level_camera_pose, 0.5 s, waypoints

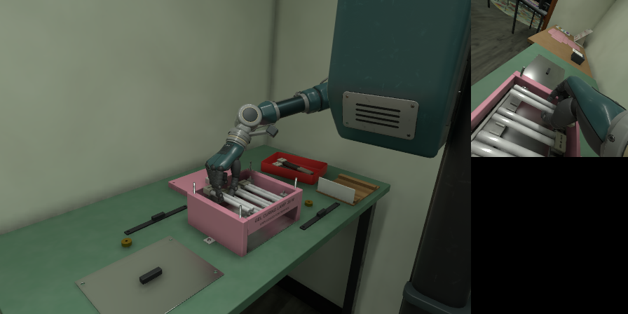R -14 415 788, 3 98 -21, -69 -13 -71, 11, tips 15 28 124, 15 64 125, 7 44 66, -10 40 59, -20 38 54. Camera 1322, 1 36 93, 100 -3 0
R497604447503598479431487429011t500500500i500500500m500500500r500500500l500500500

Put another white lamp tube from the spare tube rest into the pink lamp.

R497606447503598481431488429000t501508498i501492498m500500501l501500500
